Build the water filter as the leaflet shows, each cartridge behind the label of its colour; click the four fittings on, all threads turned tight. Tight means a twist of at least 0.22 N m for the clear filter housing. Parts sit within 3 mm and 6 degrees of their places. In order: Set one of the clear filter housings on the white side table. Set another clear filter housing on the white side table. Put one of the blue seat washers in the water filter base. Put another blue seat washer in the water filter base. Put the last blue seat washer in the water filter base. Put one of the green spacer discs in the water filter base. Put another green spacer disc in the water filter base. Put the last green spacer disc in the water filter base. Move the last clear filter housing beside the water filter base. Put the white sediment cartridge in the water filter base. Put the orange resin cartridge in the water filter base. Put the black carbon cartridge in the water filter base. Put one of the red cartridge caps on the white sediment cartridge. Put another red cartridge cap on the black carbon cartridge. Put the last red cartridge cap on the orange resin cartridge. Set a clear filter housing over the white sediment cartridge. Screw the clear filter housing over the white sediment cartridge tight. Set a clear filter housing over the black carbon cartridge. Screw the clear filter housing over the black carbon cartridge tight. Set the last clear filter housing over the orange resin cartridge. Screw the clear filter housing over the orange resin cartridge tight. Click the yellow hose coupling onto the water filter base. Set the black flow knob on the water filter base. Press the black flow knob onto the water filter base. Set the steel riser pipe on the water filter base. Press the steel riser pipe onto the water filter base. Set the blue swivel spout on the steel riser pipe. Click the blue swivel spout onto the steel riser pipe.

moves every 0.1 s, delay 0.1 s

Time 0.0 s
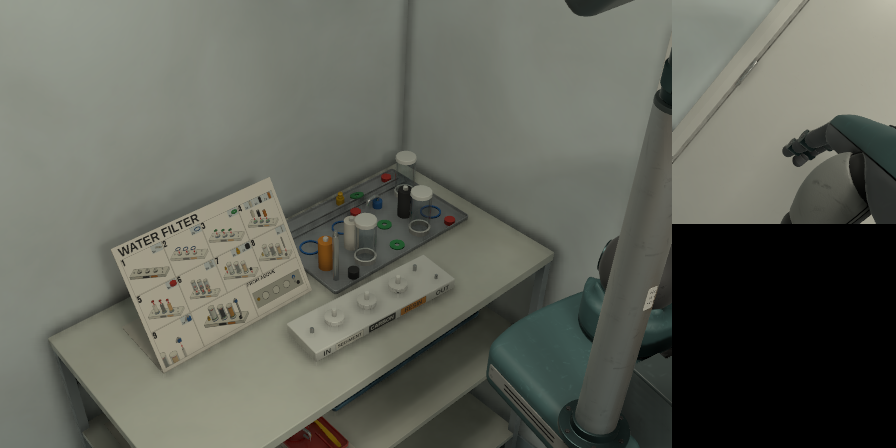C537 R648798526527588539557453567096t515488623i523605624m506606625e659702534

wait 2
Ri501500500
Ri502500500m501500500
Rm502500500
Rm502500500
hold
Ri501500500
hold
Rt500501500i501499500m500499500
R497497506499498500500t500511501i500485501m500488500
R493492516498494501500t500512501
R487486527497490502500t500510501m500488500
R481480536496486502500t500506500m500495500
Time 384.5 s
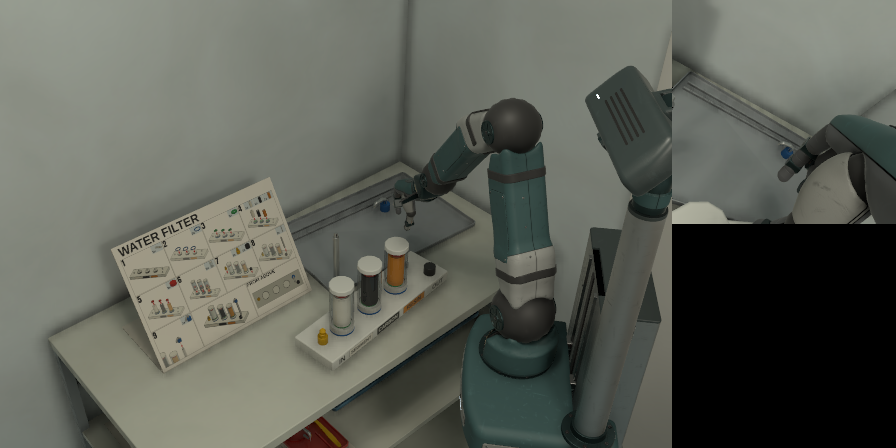C537 R534792639494600507467491594023t515520625i515575626m506543575e573680551

R446487500497488497500t500500499i500497500m500500499
R445491500497488497500t500508499i500490498m500500499
R446497500497489498500t499500501i499500501m500500502
R455513500498492498500t500504500i500496499m500500501
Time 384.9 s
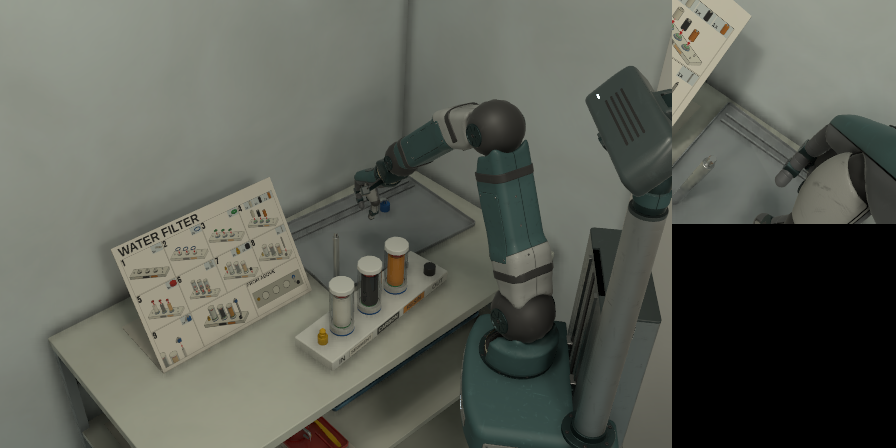C537 R512787639498600502450498587016t516524623i516568625m506543573e567683554

R466529499499494499500t500498501i500503501
R479534499500496500500
R491529498
R498516498
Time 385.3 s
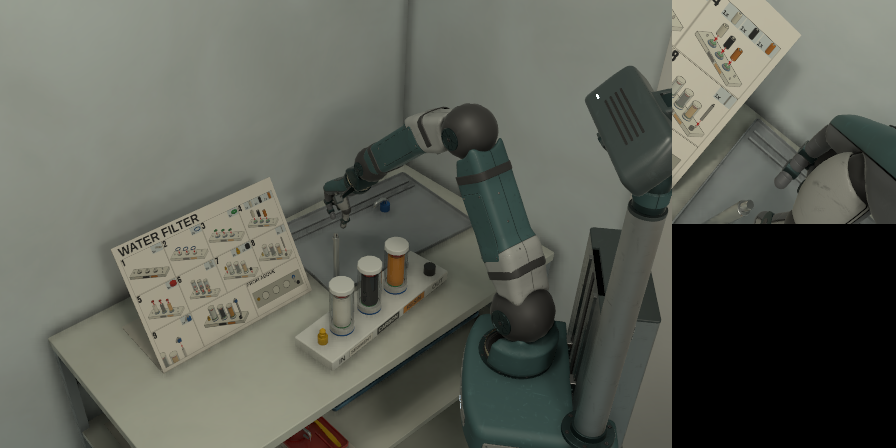C537 R497797639501600499442501582015t515525624i516568625m506543574e557689562

R500506499500500500500
hold
hold
R500506500
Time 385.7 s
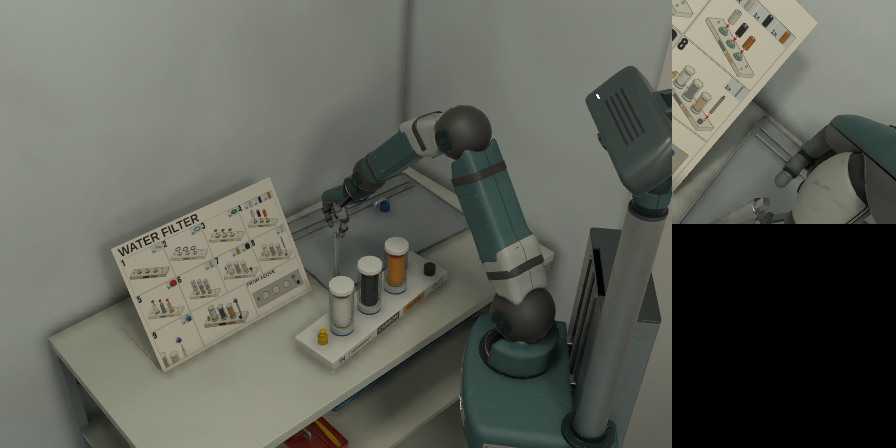C537 R497801639500600499442501581016t515524624i516569625m506543574e556691564

R501514499
R500518499
R500516500
R500509500
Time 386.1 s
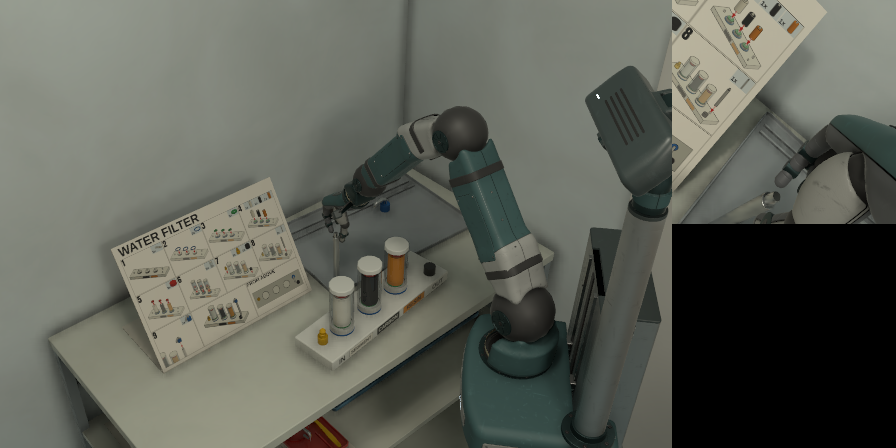C537 R497806639501600499442501581016t515524624i516569625m506543574e554692566

hold
hold
R500500500t500505500i500495500
hold
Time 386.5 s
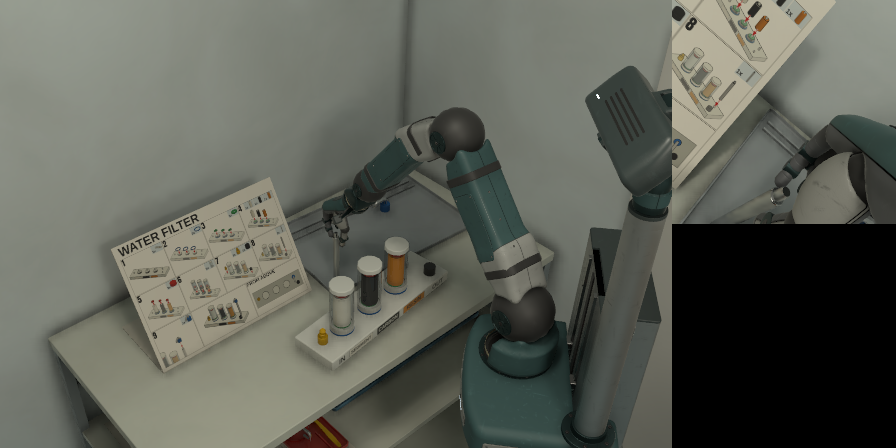C537 R497808639500600499442501581016t515524624i516569625m506543574e553693567

Rt500505500i500495500
Rt500504500i500495500
Rt500504500i500495500
Rt500504500i500494500
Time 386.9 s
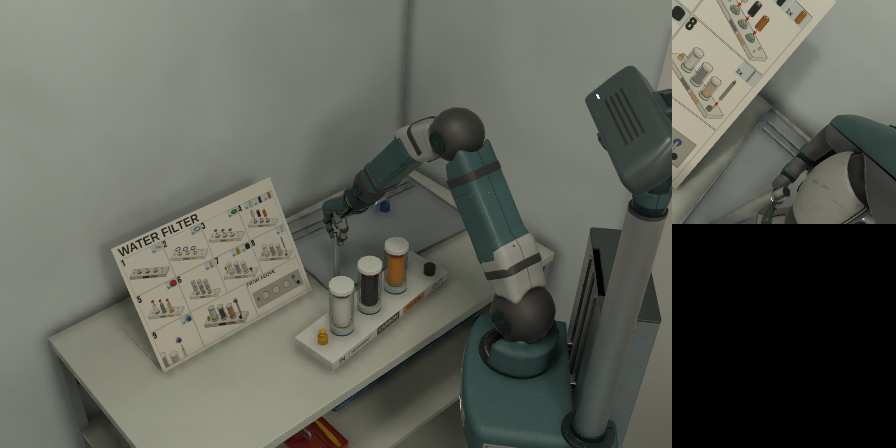C537 R497808639500600499442501581007t515530624i516562626m506543574e553693567

Rt500504500i501494500
Rt500504499i501495498
Rt501515495i502485494m500500498
Rt502525490i504476489m500500497
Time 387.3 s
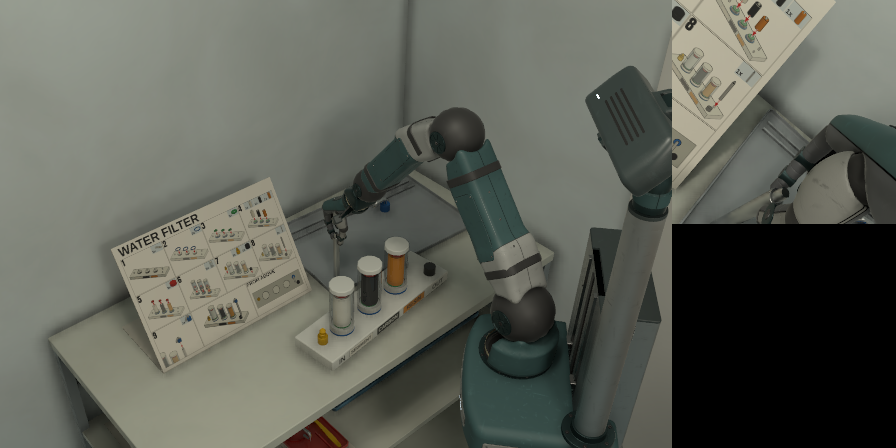C537 R497808639500600499442501581004t515532625i516559626m506543574e554693567

Rt503528488i505474488m500500497
Ri505473487m500500497
Rm500500497
Rm500500497
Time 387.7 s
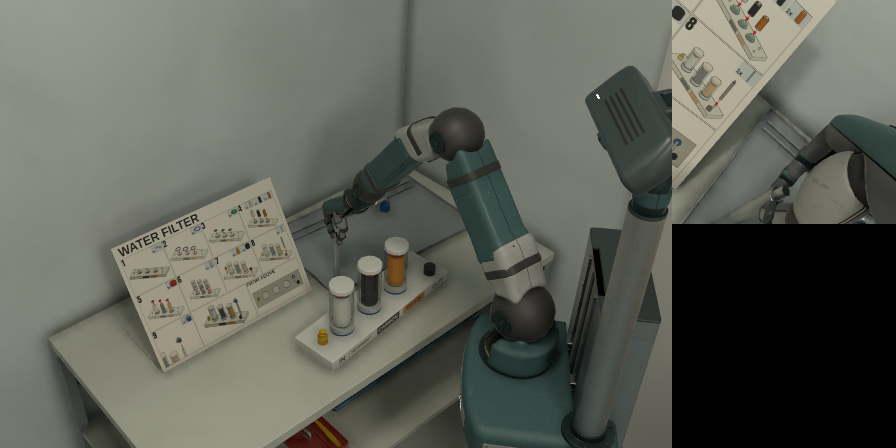C537 R497808639500600499442501581001t516534624i516558625m506543570e553694567

Rm500500497
R500499500
R500495500m500500497
R500491500
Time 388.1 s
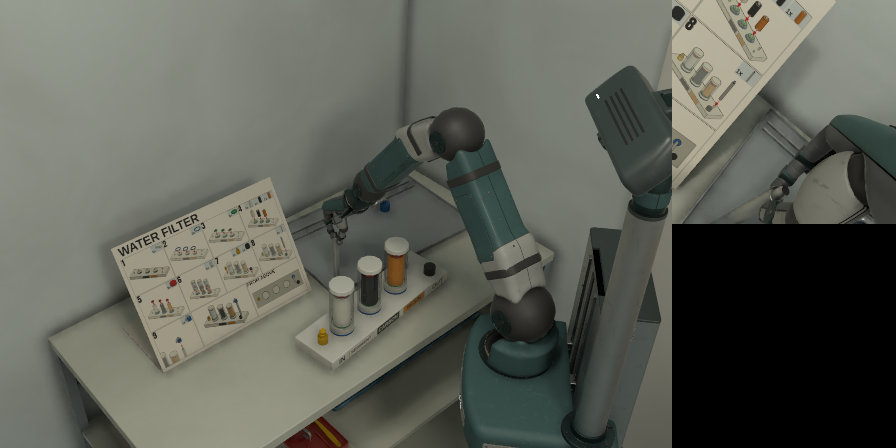C537 R497808639500600499442501581001t516534624i517558625m506544567e553693567

R500488500m500500497
R502487500
R509485501500502500500
R520485502500504500500m500501499
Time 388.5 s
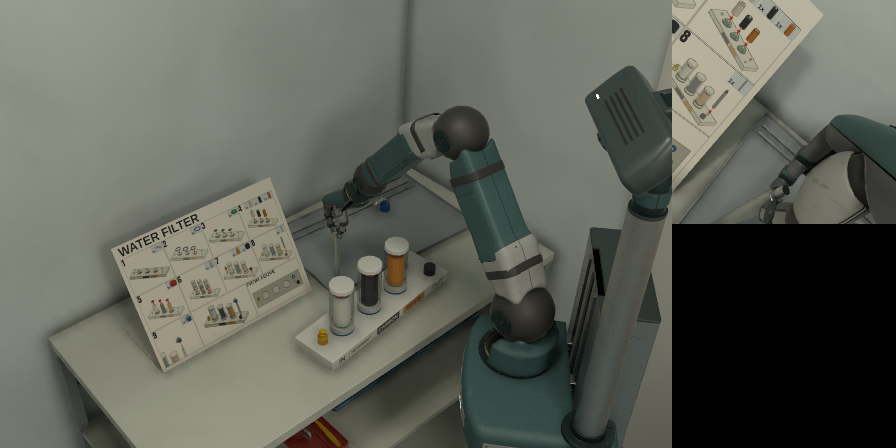C537 R498803639500600500442501581001t516534624i517558625m506544564e555692565

R534484504500506500500
R546486505500508500500
R553487506499510500500
R555488506499511499500
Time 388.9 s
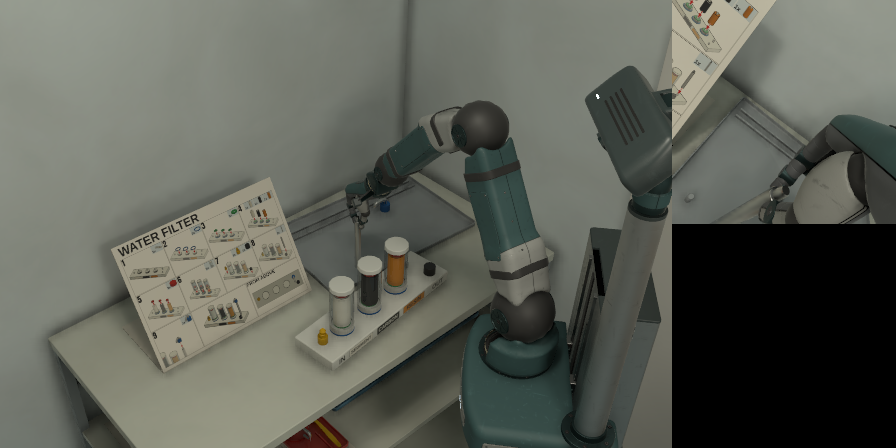C537 R513797640500600500451500587002t516534624i517558625m506545563e562687560

R556490507499511499500
R554493507500511499500
R543501505500509499500
R530507504500506499500
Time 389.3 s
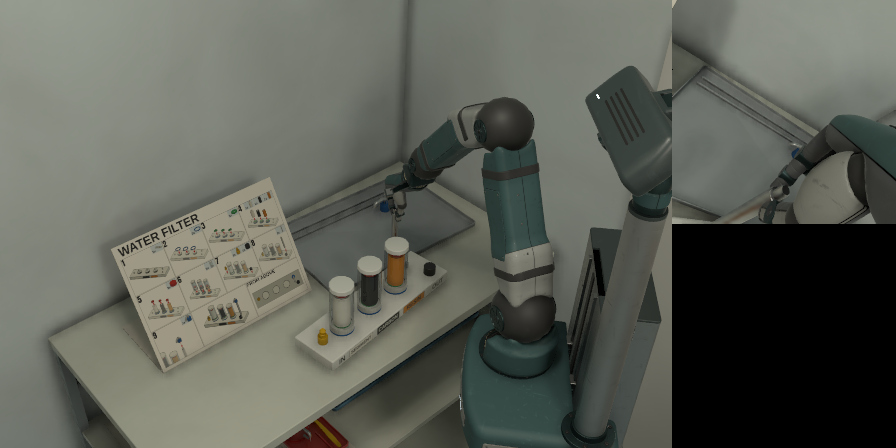C537 R535793642500600499465501594002t516534624i517558625m506545563e571682556

R516507503
hold
R502500500
hold
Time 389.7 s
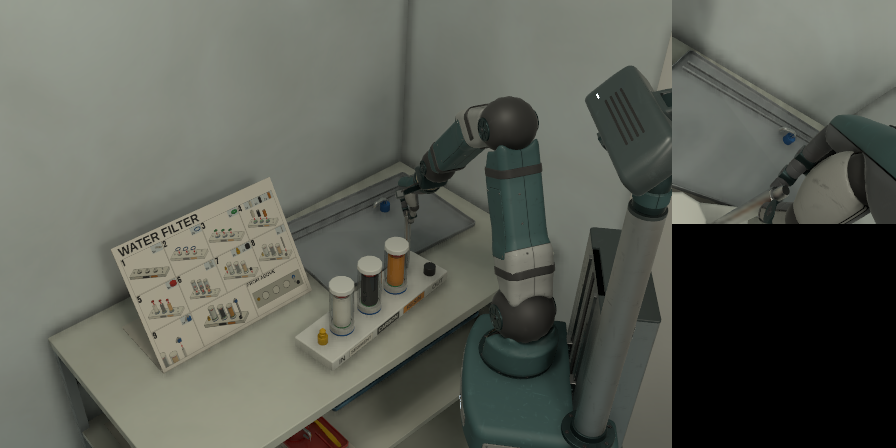C537 R540795643500600499468501595002t516534624i517558625m506545563e573682556

hold
R501501502
R501502502500501500500
R501502503
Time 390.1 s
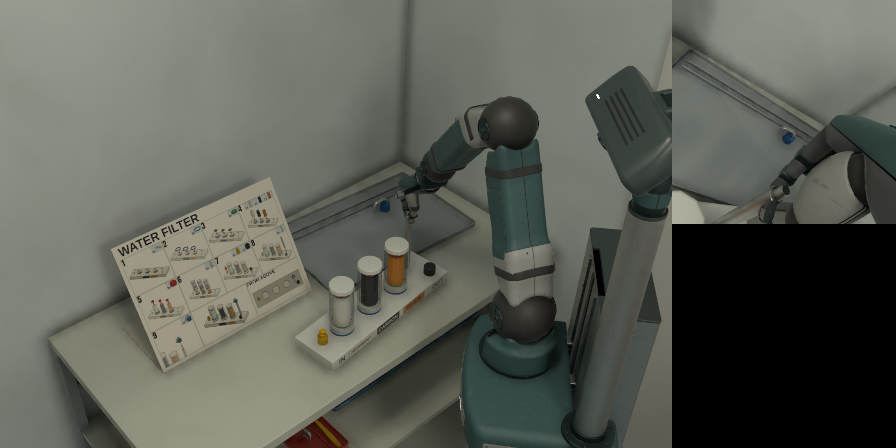C537 R541796643501600499468501595002t516534624i517558625m506545563e573682556

R501502503t504526489
hold
hold
hold
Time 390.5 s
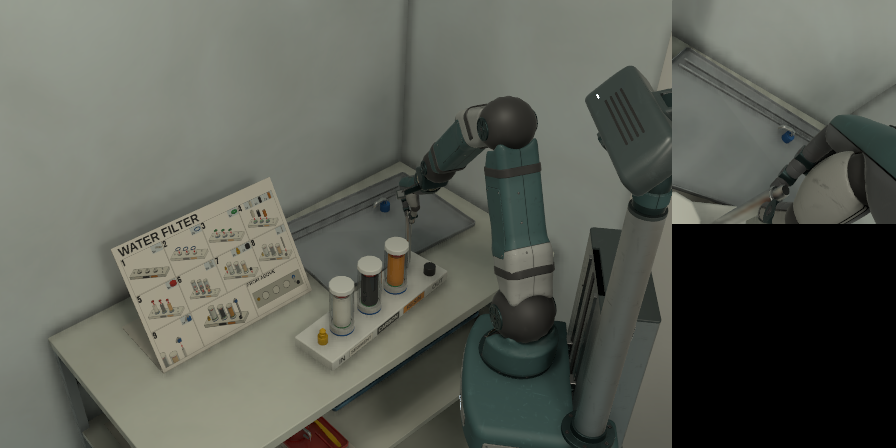C537 R541796644501600499469501595002t516534624i517558625m506545563e573683558

R500502499
R499503499
R499504500
R500504500
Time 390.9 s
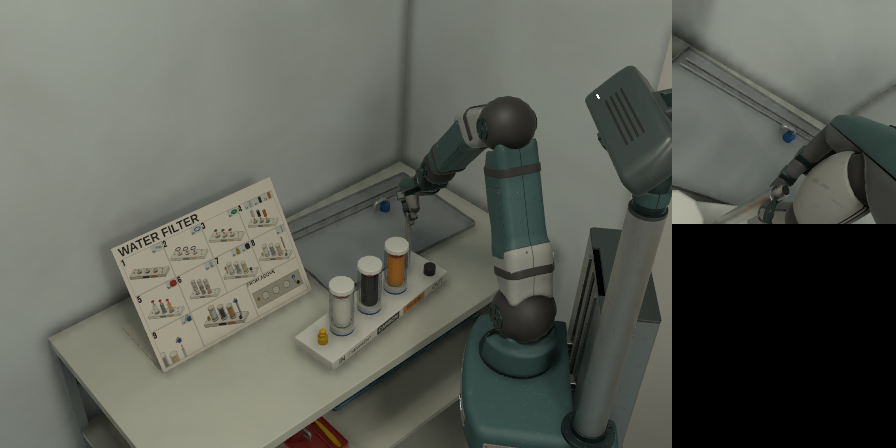C537 R541797644500600499469501595002t516534624i517558625m506545563e573683558

hold
hold
hold
R499503499
R499506498
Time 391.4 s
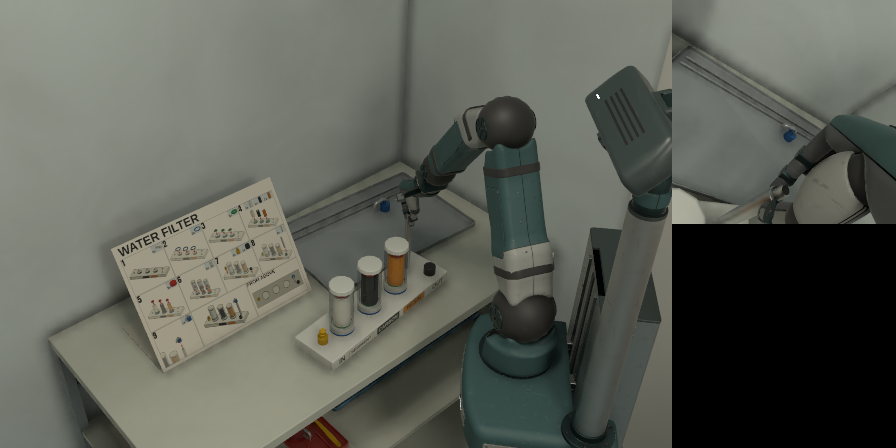C537 R541798644500600499469501595002t516534624i517558625m506545563e573684559

R500507498
R500505499
R500503499500500500500
hold
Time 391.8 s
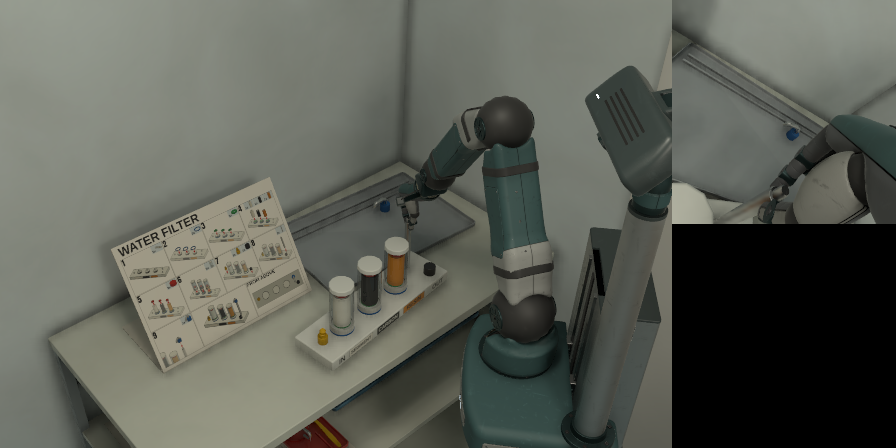C537 R541801644500600499469501595002t516534624i517558625m506545563e572684560

hold
Rt503520492i503479491
Rt501507498i501493498
Rt500499500i500501500
Rt500497500i500503500
Rt500496500i500505500
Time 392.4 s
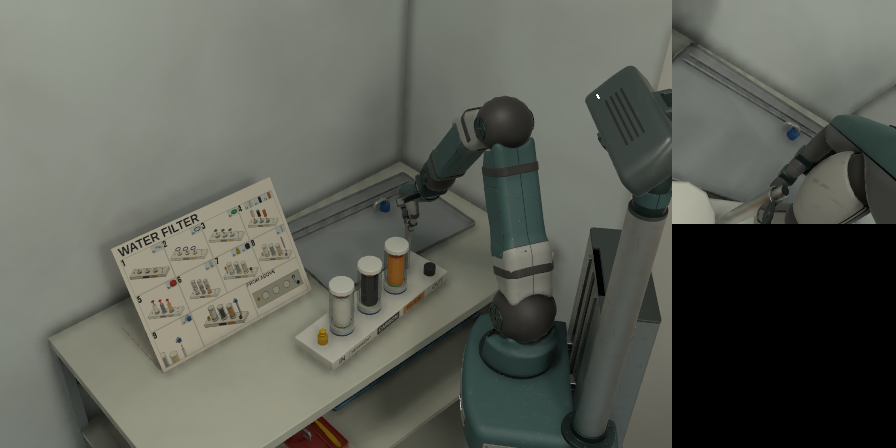C537 R541801643500600499469501595005t516532624i517560626m506545563e572684560

Rt500491500i499510500m500500502
Rm500499507
Rt499495500i499505500m500499509
Rt499499500
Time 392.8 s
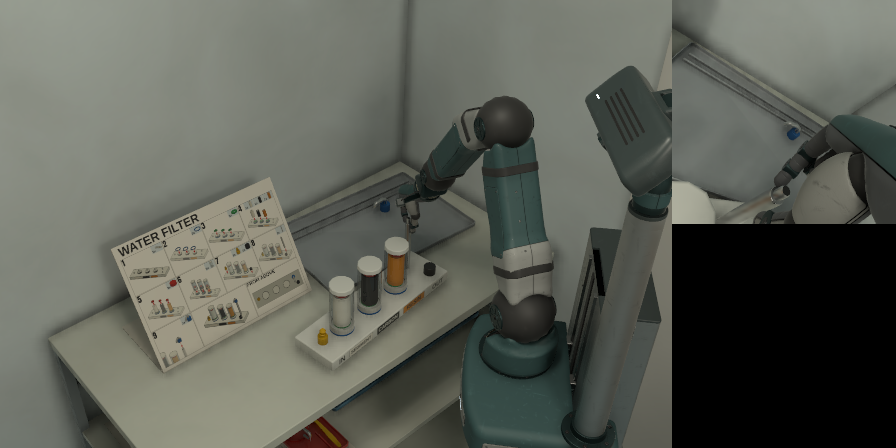C537 R541801643500600499469501595017t516524624i516569626m506544567e572684560

Rm500500502
Rm500500502
Rm500500502
hold
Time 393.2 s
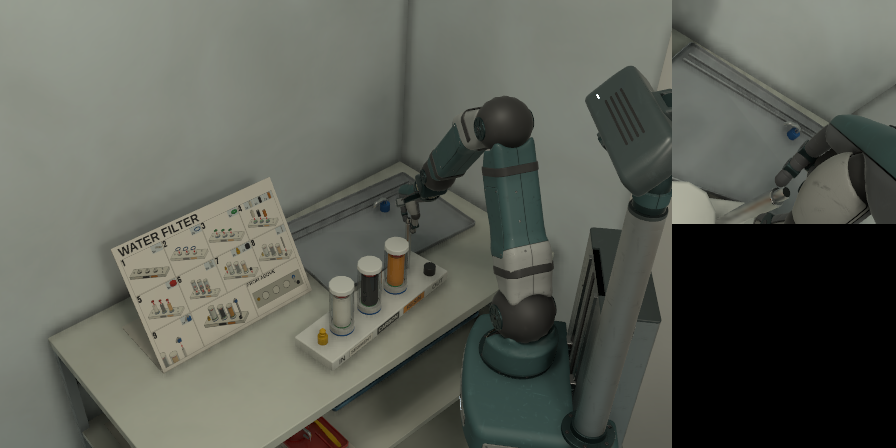C537 R541801643500600499469501595017t515524624i516570626m506543572e572684560

hold
R500493500
R500485500
R500480500m500500501
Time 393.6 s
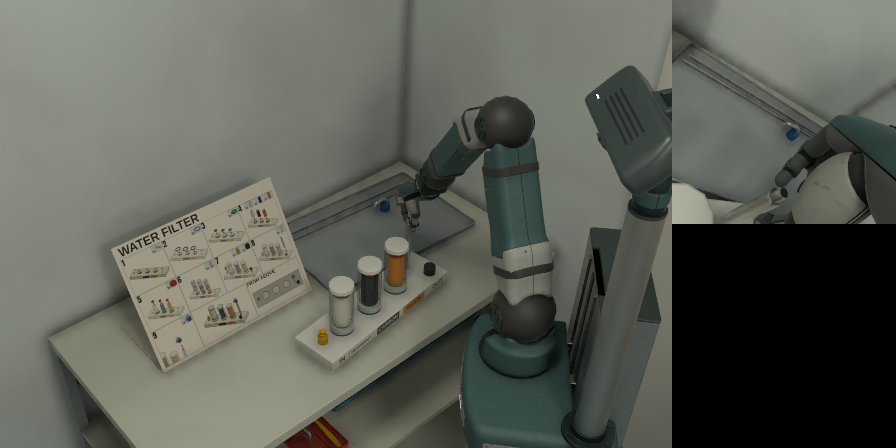C537 R541799643500600499469502595017t515524624i516570626m507543574e573684559

R500482500
R500489500
hold
hold
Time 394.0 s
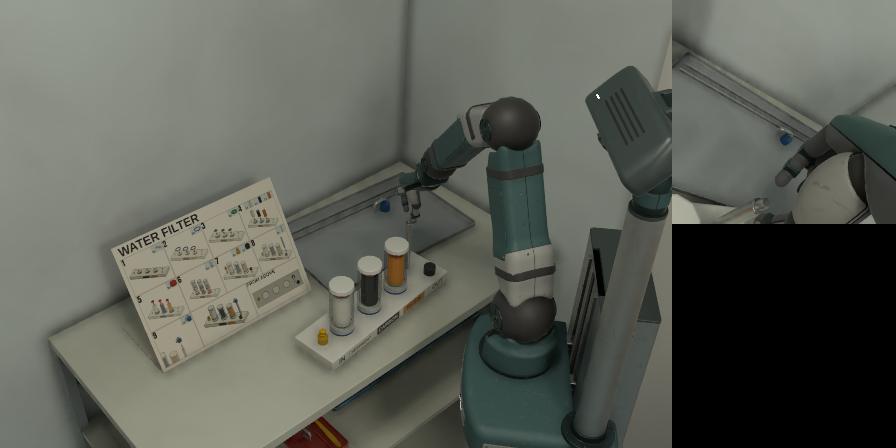C537 R541793643500600499469501595017t515524624i516569626m507543574e574682555

hold
Rt503502500i499503500
Rt526514498i500519500m499500511
Rt546533487i501547492m497526544
Rt548551470i505559480m495578546
Rt525560457i510550476m499607514
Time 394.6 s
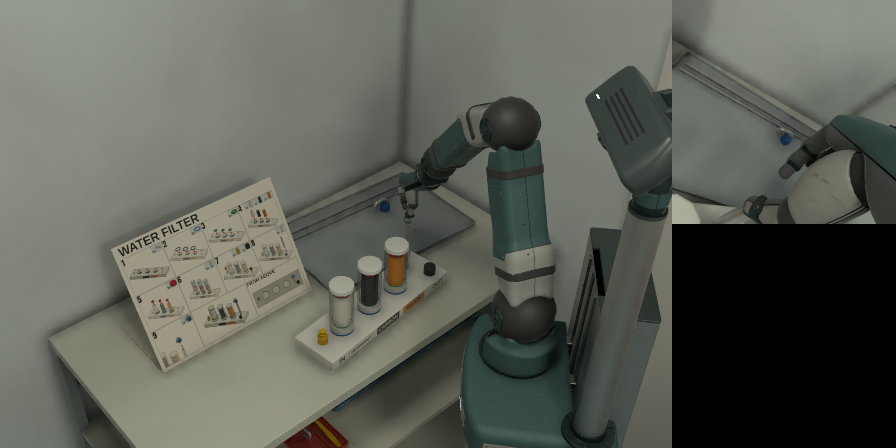C537 R541793643500600499469501595016t539535623i515589626m506544590e574682555

Rt496553459m501587485
Rt486533475i507510492
Rt494511491i502502498m501506495
Rt497495505i495482514m499479514
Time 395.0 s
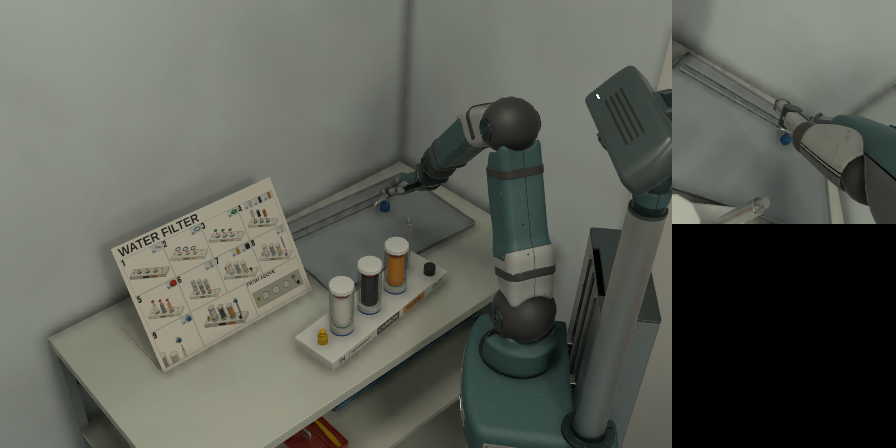C537 R541793643500600499469501595029t562600576i525638603m504651605e574682555

Rt494479513i491450526m499434520
Rt482466513i492421522m501403488
Rt471456503i496429509m503417455
Rt470460494i500458499m504457451
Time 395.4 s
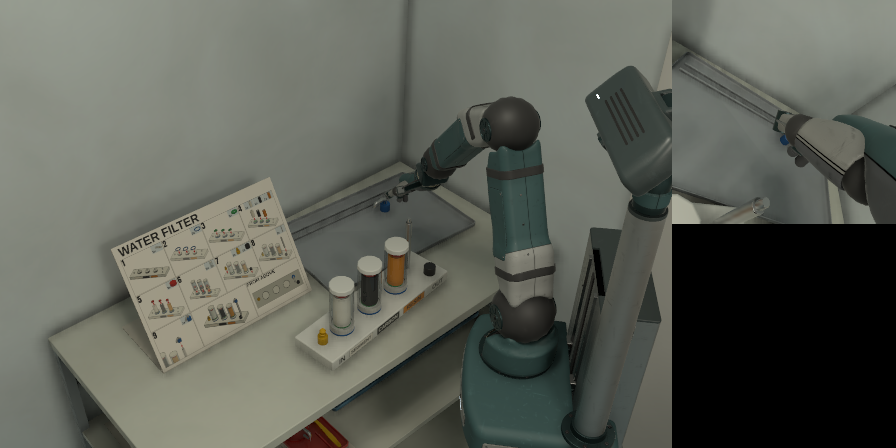C537 R541793643500600499469501595000t552585587i517595627m502587624e574682555

Rt480474493i501485497
Rt490489496i500496499m500499492
Rt497497498i500497499
R500500500503501501500t497497498i501495499
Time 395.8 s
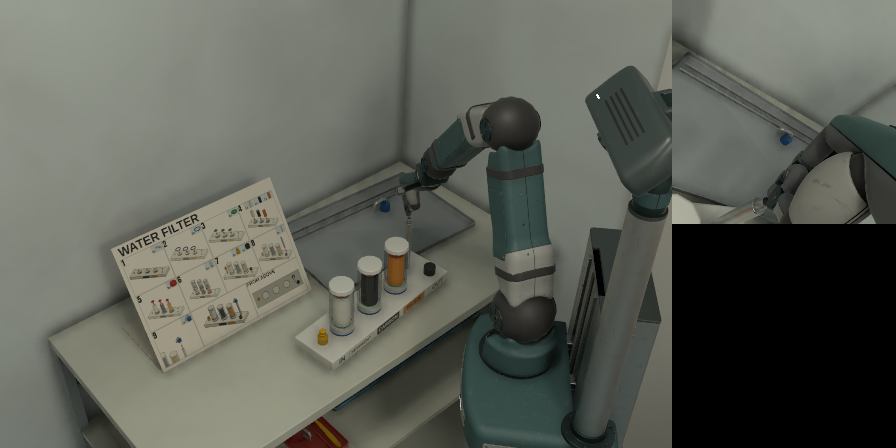C537 R541793643500600499469501595000t524547582i517553626m506544575e574682555

R501500498509502505500
R503499496513504507500t498498499
R503500495515504509500
R503502497514504508500
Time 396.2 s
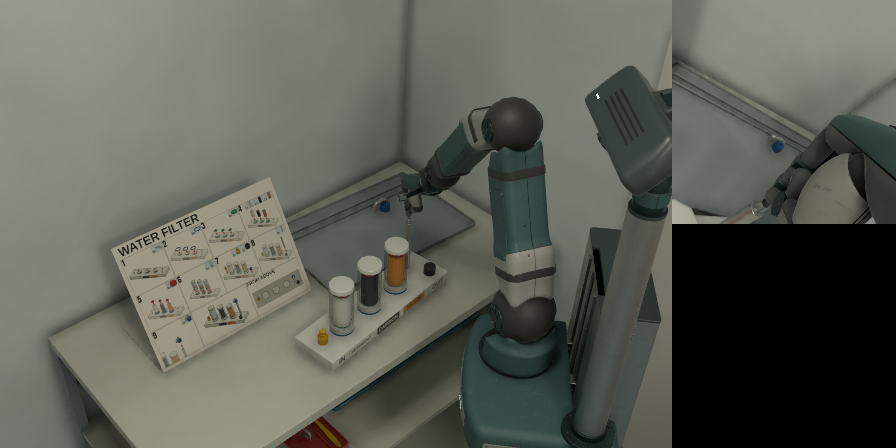C537 R541793643495599510472489595000t521544580i517548625m506544574e575681553

R502504498511503506500
R501507499507501503500
R500509499
R500510499
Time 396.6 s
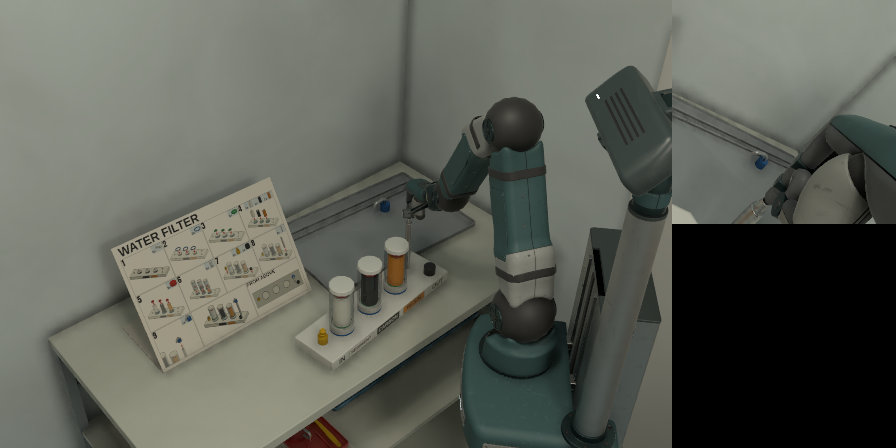C537 R542794643486596526477471593000t521544580i518548625m506544574e575681554

R500512499
R501516498
R501520498498500500500i499500500
R501521498
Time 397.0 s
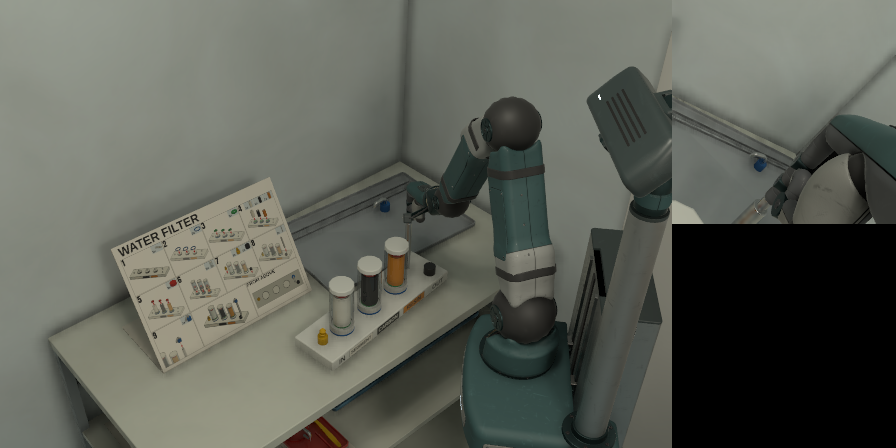C537 R542795643486595528478469592000t521544580i518548625m506544574e574682556

R501521498497500499500
hold
hold
R501523499
R501525499
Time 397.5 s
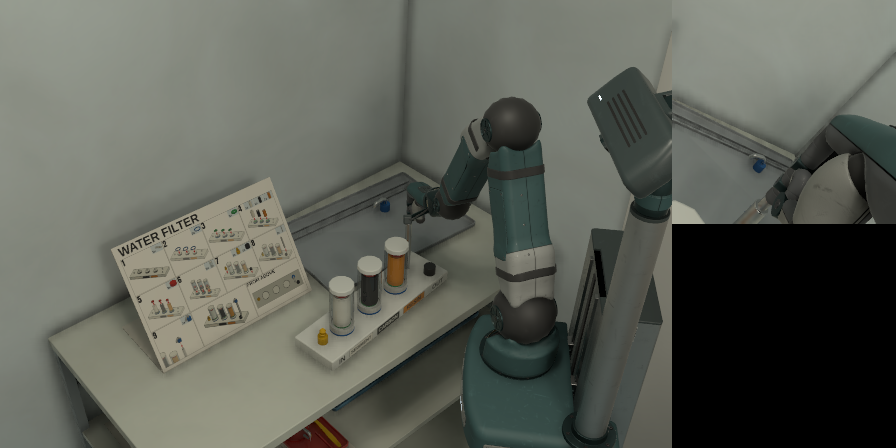C537 R542796643485594529478468592000t521544580i517548625m506544574e574682556

R501527498
R501528498
hold
R498502503500500500500
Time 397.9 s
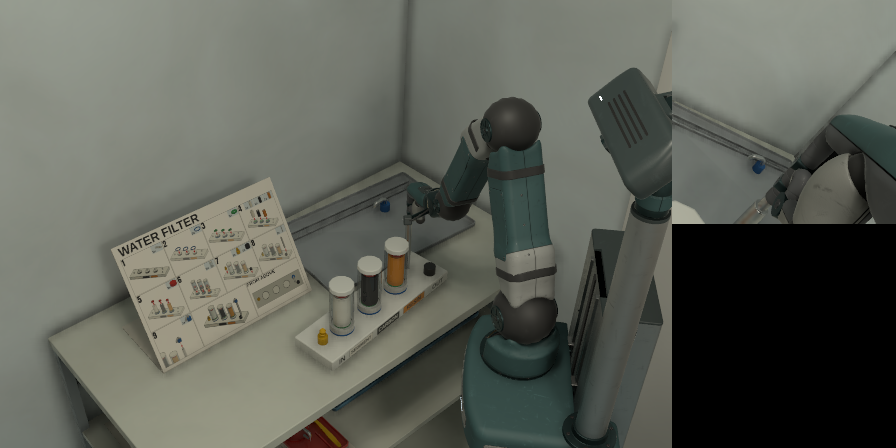C537 R542796643484594530479467592000t521544580i517548625m506544574e574682556

hold
R499504504
hold
hold
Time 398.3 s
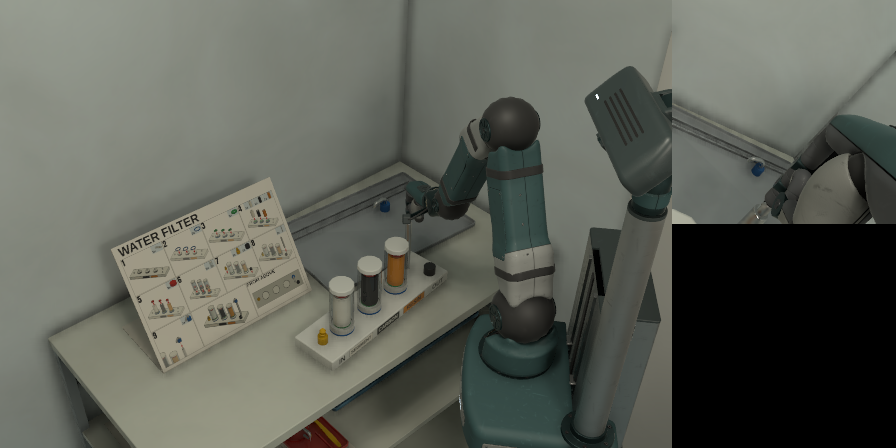C537 R541795643484594531479466592000t521544580i517547624m506544574e574682555

R501500500496500498500i500501500
R502495498494499497500
R502490498
R501487499
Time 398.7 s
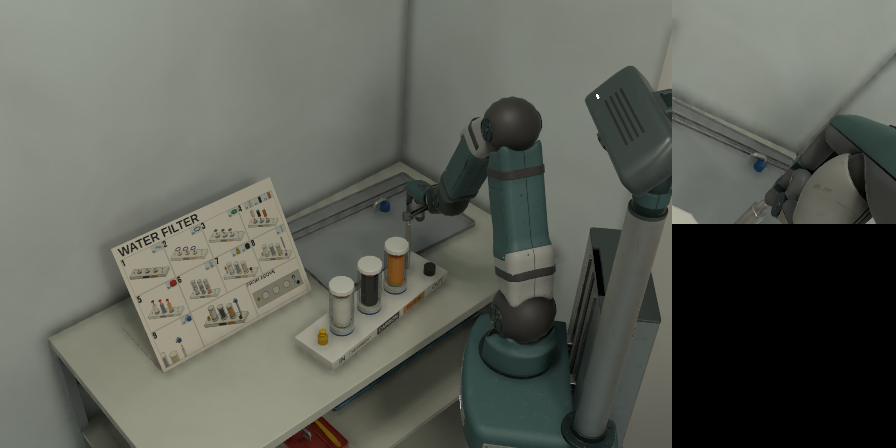C537 R542795643486595526478471593000t521544580i518546624m506544574e575681554

R500491500i500502501
hold
hold
R500500500500500500500
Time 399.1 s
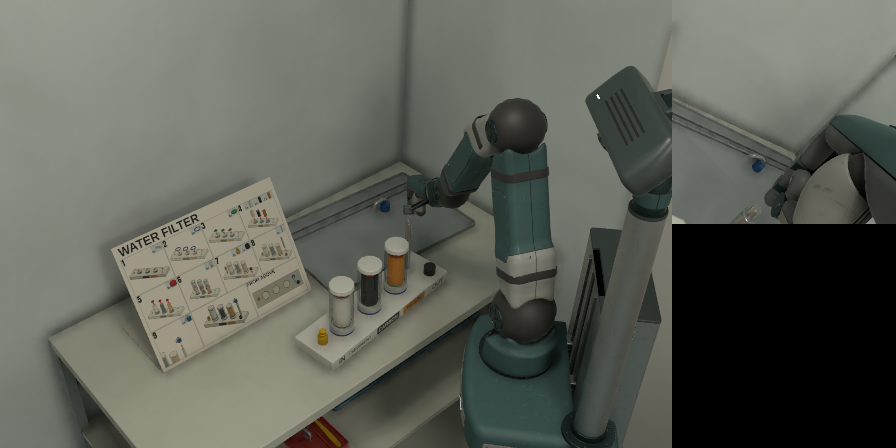C537 R542791642487596526477472593000t521544580i518547624m506544574e576680551

hold
Rt500500508i499509502
Rt498492529i497528504
Rt496468543i497546502
Rt495449535i498550498
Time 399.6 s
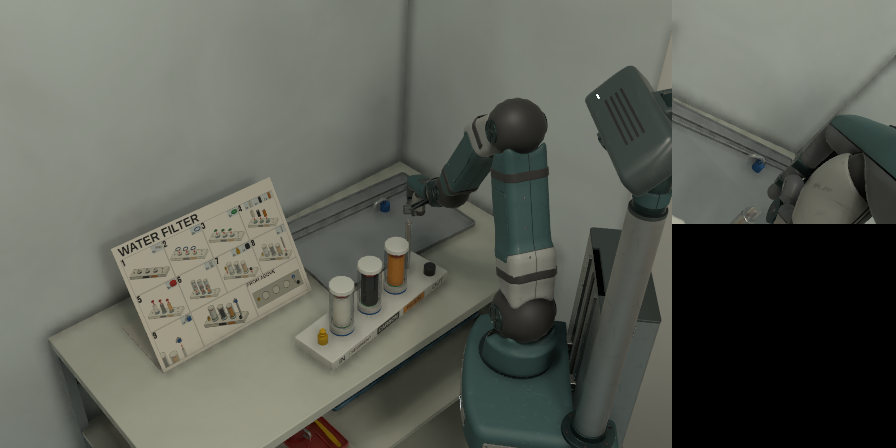C537 R542791642487596526477472593000t520542598i516561628m506544574e576680551

Rt496453516i500537495
Rt498470501
Rt499487497
hold
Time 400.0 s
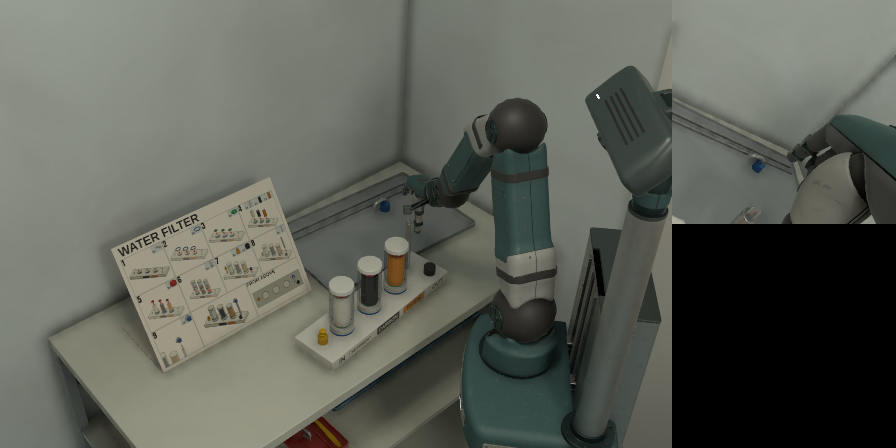C537 R542791642487596526477472593068t515491624i515605624m506544574e576680551

R500498501t500508501i500494502
R500488502t500515502i500489502
R499479506499500500500i500488501
R496479520498500499500i500489500
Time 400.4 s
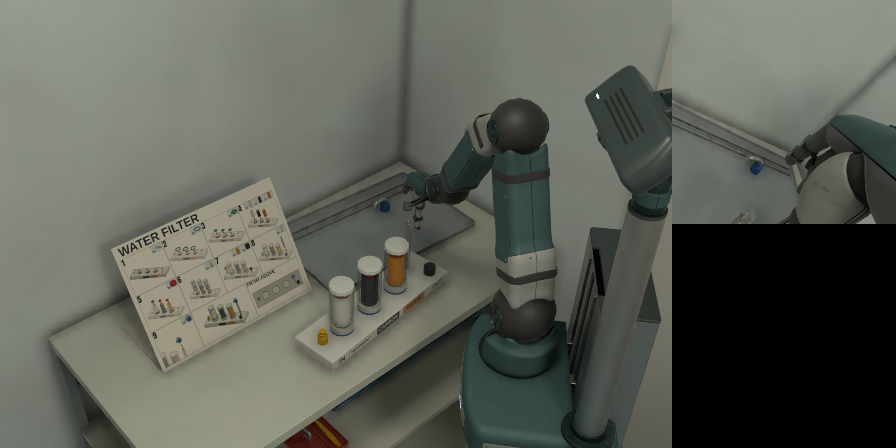C537 R542788643487596526477472593058t515497624i515597626m506544574e576680549

R493487537496500498500i500490500
R492504547495500497500t500501499i500488500
R492518549495500497500t500502499i500489500
R492524547495500497500t500506499i500490500
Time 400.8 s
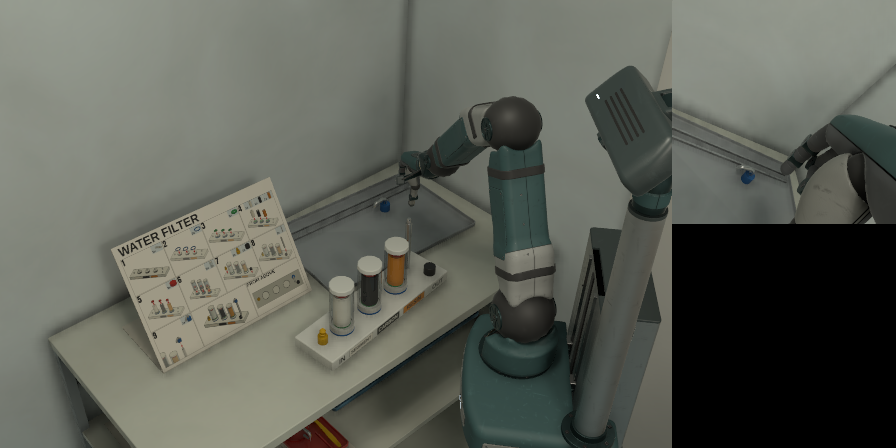C537 R539785659490598519477479595044t515504625i515583626m506544574e575682555

R492526547496500497500t500510500i500495500
R492527548496500497500t500511500i500495500
R492527548496500498500t500511500i500495500
R492526547496500498500t500499500i500498500
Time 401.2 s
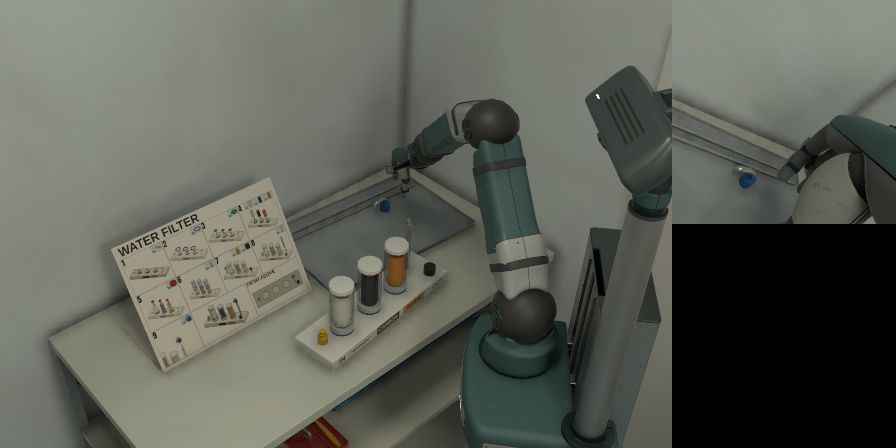C537 R536796679494599512476487596030t515514625i515575626m506544574e570694575

R492526547496499497500t501505499i501490498m500500499
R492527547496499497500t500503500i500499500m499500500
R492528548496500498500m499500500
R493530545496500498500t500504500i500499500m500499500
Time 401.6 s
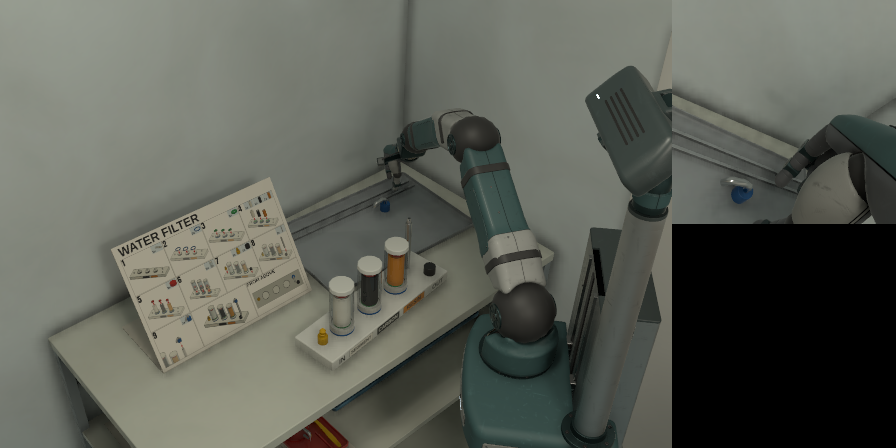C537 R532807698498600504475495597022t516519624i516570625m506544574e566712592

R493533540497499498500t500502500i500501500m501500500
R495532528498499499500
R497527515i499503500
R499515506
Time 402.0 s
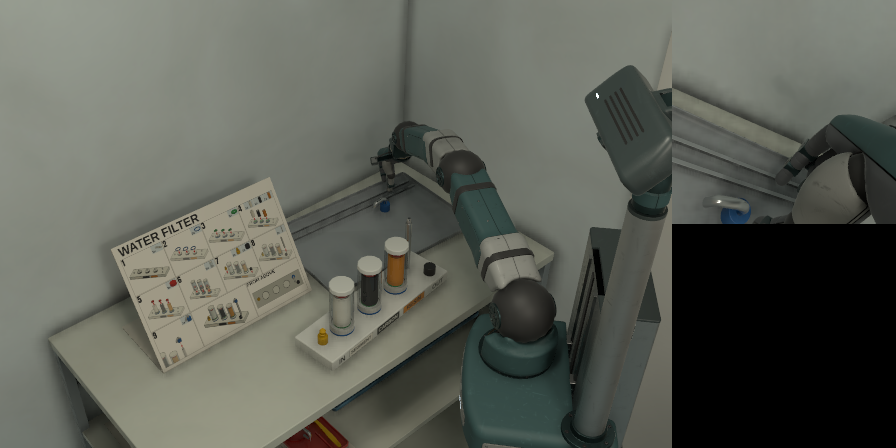C537 R530820712500600499474501597021t516521624i516571625m507543574e563739604

hold
R500500500500500500500
hold
hold
R500508500
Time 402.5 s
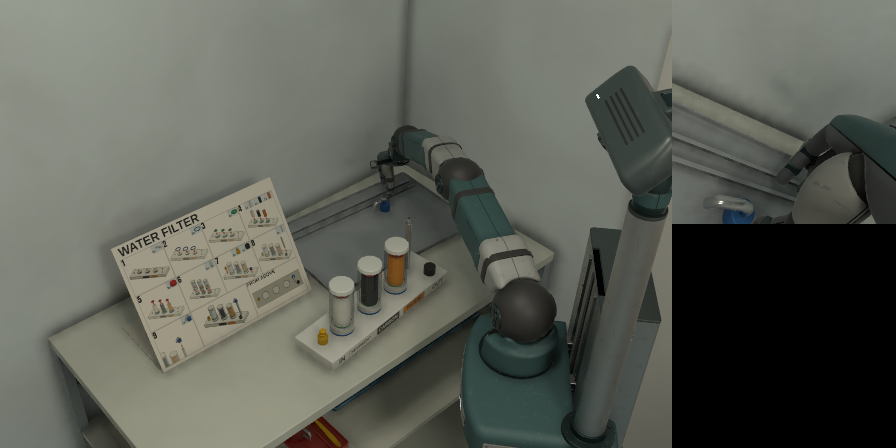C537 R530823713500600499474501597022t515521624i515573625m507544574e563744605

R499515500501500500500
R499519499
R499517499
R500516499
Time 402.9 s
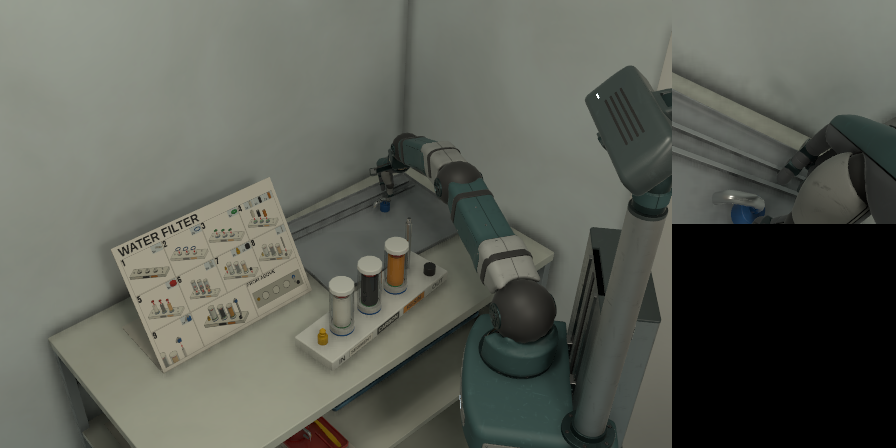C537 R530829713500600500474500597022t515521624i515573625m507544574e563747605

R500516500
R500516501
R500515500
R500508500
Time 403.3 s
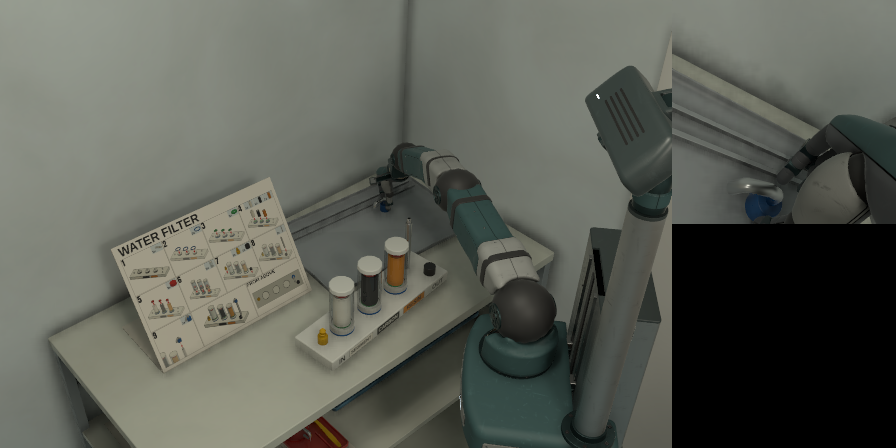C537 R530835713500600500474500597022t515521624i515573625m507544574e562752606

hold
hold
R500500500t500505500i500496500
hold
Rt500505500i500495500
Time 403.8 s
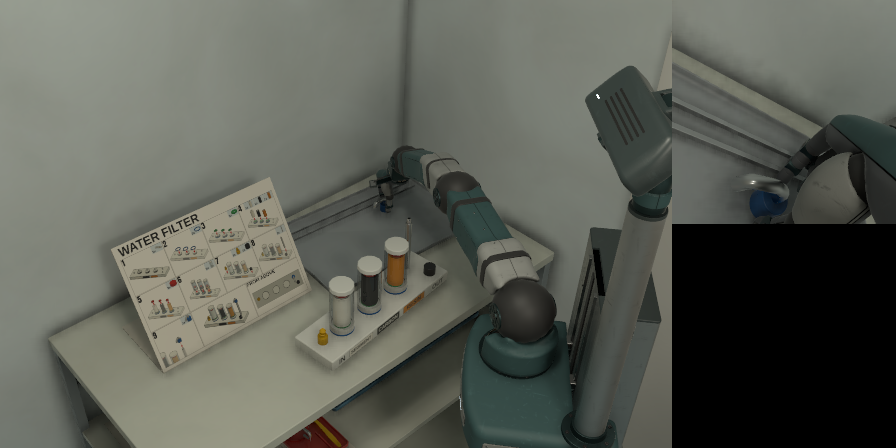C537 R530837713500600500474500597021t516522624i515572625m507544574e562754606

Rt499504500i500495500
Rt499504500
Rt500504500i500495500
Rt500503499i500497499
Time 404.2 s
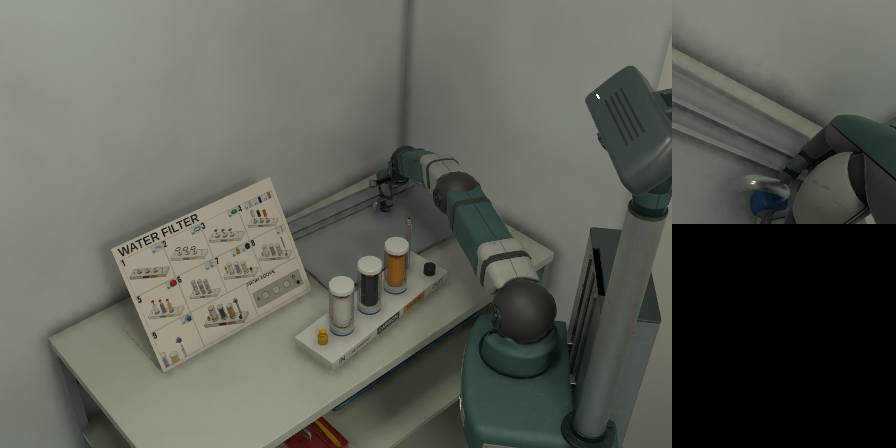C537 R530837713500600500474500597013t515527625i515567625m507544574e562754606

Rt501507498i501492498m500500498
Rt501512496i502488496m500500497
Rt501513497m500500497
Rt501513497i502487497m500500497
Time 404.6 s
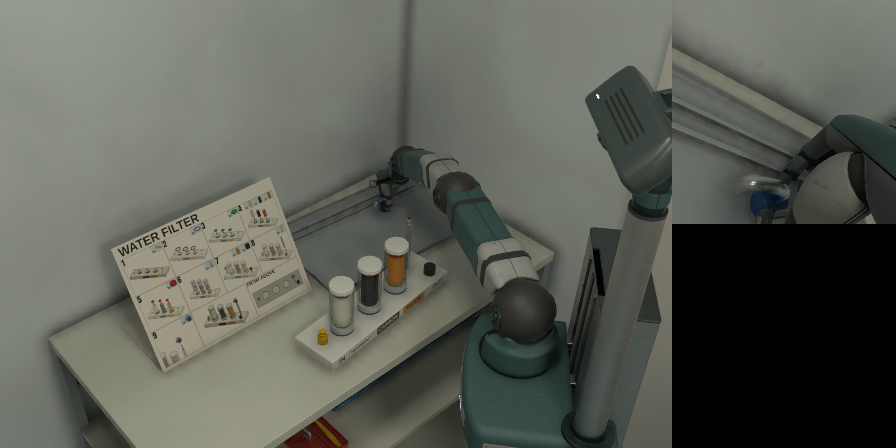C537 R530837713500600500474500597011t515528624i515566625m507544573e562754606

Ri502488497m500500497
Rm500500497
Rm500500497
hold
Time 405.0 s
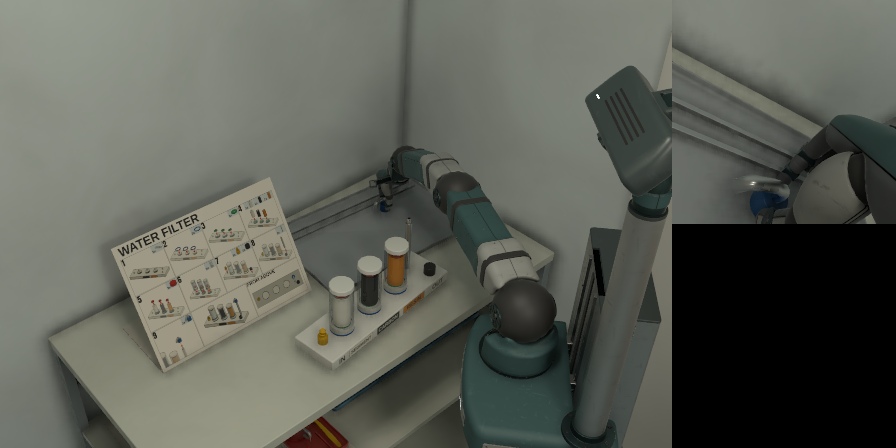C537 R530837713500600500474500597011t515529624i516566625m507544569e562754606

R500498499m500500497
R501490496
R502479490500500500500m500500497
R503471479
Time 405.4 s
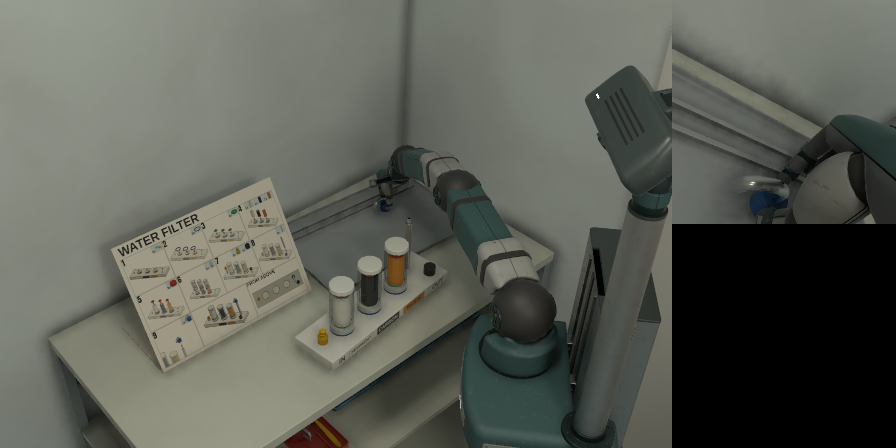C537 R530835713500600500474500597011t515529624i516566625m507544566e562751606

R505466468
R506466460t502513496m500501499
R507468457499499500500
R507470456
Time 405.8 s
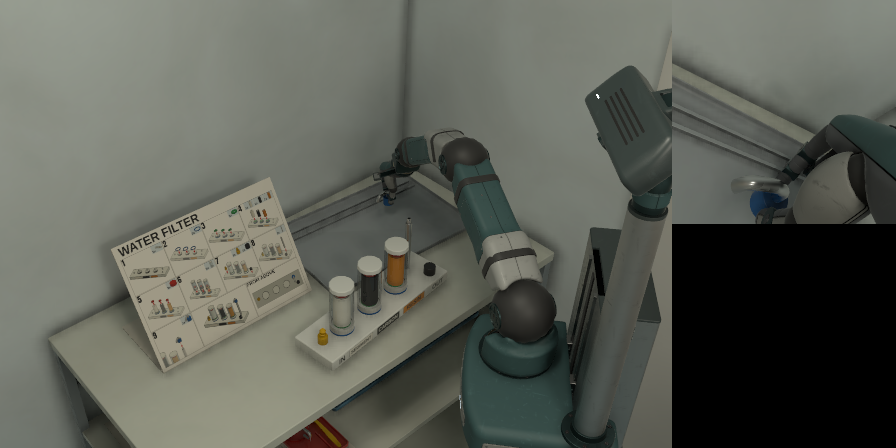C537 R532822701500600501474499597011t515529624i516566625m507544564e564726599

R507470456499499499500
R507470456
R507470456499499500500
R507470456499499500500
